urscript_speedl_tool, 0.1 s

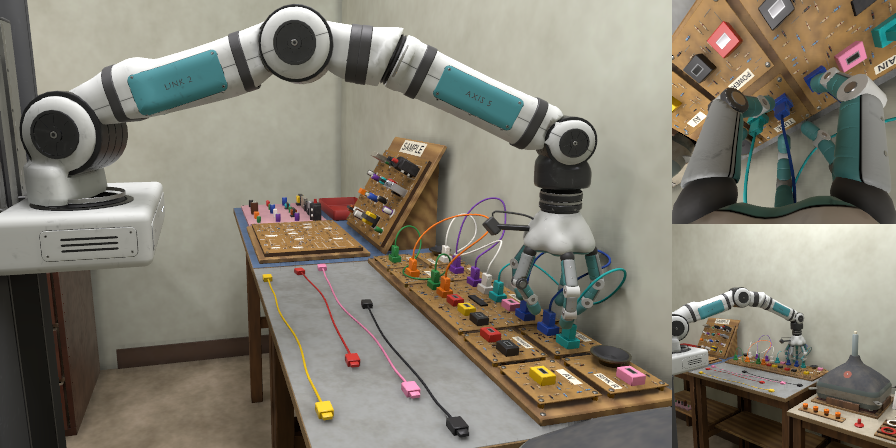R 339 304 796, 3 100 2, 97 -4 23, 46, tips 0 -31 146, 57 -18 147, 18 25 147, -18 25 147, -57 -19 147. Base. Camera 373, 0 22 98, 100 0 0

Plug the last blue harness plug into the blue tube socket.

speedl(in_tool([0.003, -0.066, -0.086, 0.00, 0.00, 0.00]), a=5)
rq_move(181)
set_thumb([0.000, 0.000, 0.000])
set_index([-0.035, 0.004, -0.001])
set_middle([0.000, 0.000, 0.000])
set_ring([0.000, 0.000, 0.000])
set_little([0.032, 0.010, -0.001])
set_base([0.000, 0.000, 0.00])
